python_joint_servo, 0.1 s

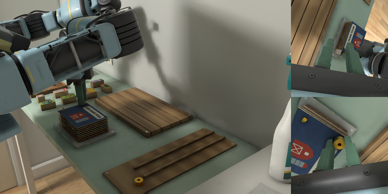R joints 132 0 -101 96 -81 78 -44, 413 78 861, 1 0 -100, 67 74 1, 20. L joints 118 28 -70 74 120 -94 159, 550 80 993, -31 -55 -77, -87 -16 47, 24. Torso joints 345. Base. Camera 40 -853 1278, 52 76 -39, 81 -58 -5
right.servo_j([2.296, 0.008, -1.769, 1.683, -1.419, 1.353, -0.766])
right.gripper.move(0.020)
left.servo_j([2.063, 0.481, -1.226, 1.286, 2.093, -1.634, 2.780])
left.gripper.move(0.024)
torso.move(0.345)
base.move(0.000, 0.000, 0.000)

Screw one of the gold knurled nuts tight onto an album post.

right.servo_j([2.309, 0.000, -1.796, 1.680, -1.405, 1.328, -0.263])
right.gripper.move(0.016)
left.servo_j([2.057, 0.481, -1.229, 1.285, 2.091, -1.631, 2.776])
torso.move(0.347)
